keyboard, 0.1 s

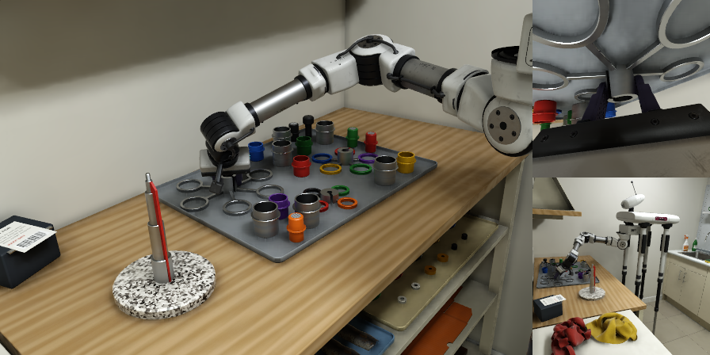R -119 510 1117, -4 78 63, -100 0 -6, 41. Base. Camera 541, -2 41 91, 100 5 0

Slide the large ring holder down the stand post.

> r14 s1 x12
